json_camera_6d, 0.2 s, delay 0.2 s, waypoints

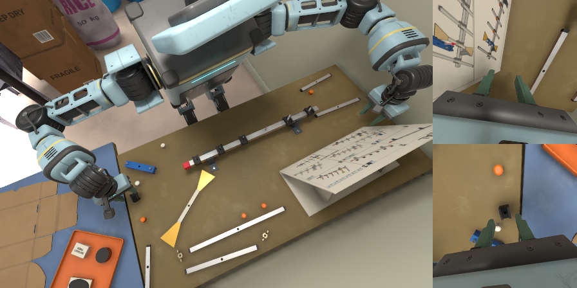R -332 190 726, 9 41 91, -83 54 -16, 44. L 595 -105 756, 9 41 91, -40 -82 41, 45. Base. Camera 779, -9 -41 -91
{"right": {"position": [-0.332, 0.190, 0.726], "rotation": [0.551, 0.739, -0.388, -0.829, 0.536, -0.156], "gripper": 0.044}, "left": {"position": [0.595, -0.105, 0.756], "rotation": [-0.914, 0.395, -0.088, -0.395, -0.822, 0.409], "gripper": 0.045}, "base": [0.000, 0.000, 0.000]}

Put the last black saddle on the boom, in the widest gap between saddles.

{"right": {"position": [-0.331, 0.196, 0.743], "rotation": [0.551, 0.739, -0.388, -0.829, 0.536, -0.156], "gripper": 0.044}, "left": {"position": [0.594, -0.106, 0.756], "rotation": [-0.911, 0.402, -0.091, -0.402, -0.817, 0.412], "gripper": 0.045}, "base": [0.000, 0.000, 0.000]}
